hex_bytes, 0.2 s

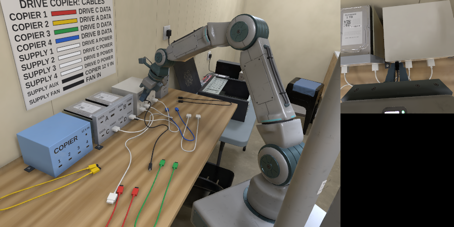R -94 459 1004, -40 89 20, 44 0 90, 10. Base. Camera 548, 3 47 88, 100 -6 0

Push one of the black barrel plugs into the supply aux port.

8018008007FC7F3802B3B800800800
